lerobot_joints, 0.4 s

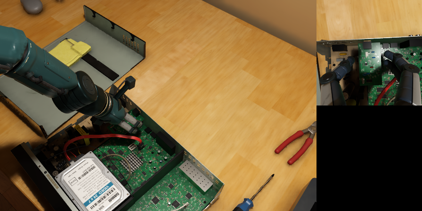R joints -75 94 76 77 107 7 -28, 561 -3 71, 50 -6 -87, -12 -99 0, 53, tips 0 -35 122, 10 33 123, -10 33 123. Torso joints 761. Camera 259 -351 742, 46 38 -81, 65 -76 1
{"j1.pos": -74.5, "j2.pos": 94.3, "j3.pos": 75.8, "j4.pos": 76.7, "j5.pos": 106.8, "j6.pos": 6.8, "j7.pos": -28.1, "grip.pos": 50, "thumb_x.pos": 0.0, "thumb_y.pos": -34.6, "thumb_z.pos": 122.4, "index_x.pos": 9.7, "index_y.pos": 33.1, "index_z.pos": 122.8, "middle_x.pos": -9.7, "middle_y.pos": 33.1, "middle_z.pos": 122.8, "t1.pos": 761.3}

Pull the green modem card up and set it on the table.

{"j1.pos": -74.9, "j2.pos": 94.6, "j3.pos": 80.8, "j4.pos": 71.8, "j5.pos": 107.2, "j6.pos": 6.8, "j7.pos": -28.5, "grip.pos": 51, "thumb_x.pos": 0.0, "thumb_y.pos": -34.6, "thumb_z.pos": 122.5, "index_x.pos": 9.7, "index_y.pos": 33.4, "index_z.pos": 122.8, "middle_x.pos": -9.7, "middle_y.pos": 33.4, "middle_z.pos": 122.8, "t1.pos": 761.3}
